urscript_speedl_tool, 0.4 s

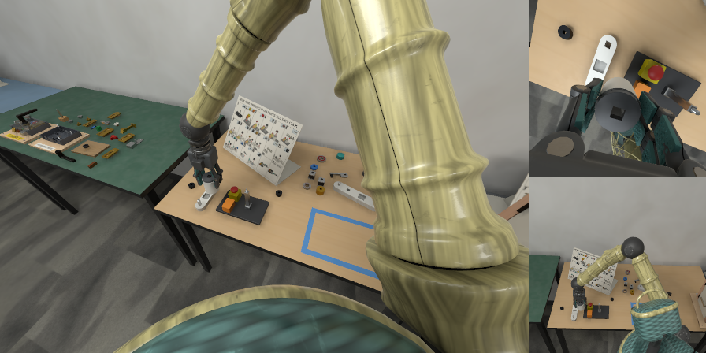R -207 537 520, -1 100 1, 98 1 -22, 54. Base. Head -16 45. Camera 698, 0 71 71, 100 0 0

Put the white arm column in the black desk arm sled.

speedl(in_tool([0.016, 0.196, -0.079, -0.01, -0.02, 0.19]), a=5)
rq_move(151)
set_base([0.000, 0.000, 0.000])
set_head([0.00, 0.00])
